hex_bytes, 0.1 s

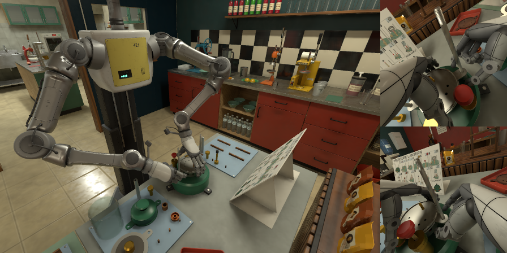R -51 589 628, 51 64 58, 75 0 -67, 29, tips 13 20 134, 16 82 135, 7 47 80, -11 44 71. L -20 598 682, -19 98 1, -68 -14 72, 104, tips 6 30 124, 25 -137 117, 7 -132 123, -11 -135 116. Base. Camera 700, 0 48 88, 100 0 0

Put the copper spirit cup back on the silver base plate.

8037FF795800800800B858008008008008008008008008008008008008008008008008008000158008008007FF817819800800800800800800800800800
